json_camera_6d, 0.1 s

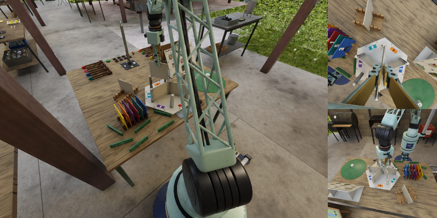R -48 -380 1036, 5 68 74, 39 -69 61, 4. Base. Camera 848, 0 -67 -74
{"arm": {"position": [-0.048, -0.380, 1.036], "rotation": [-0.920, -0.258, 0.294, 0.389, -0.691, 0.610], "gripper": 0.004}, "base": [0.000, 0.000, 0.000]}

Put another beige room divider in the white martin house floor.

{"arm": {"position": [-0.051, -0.378, 1.040], "rotation": [-0.920, -0.258, 0.295, 0.389, -0.691, 0.609], "gripper": 0.000}, "base": [0.000, 0.000, 0.000]}
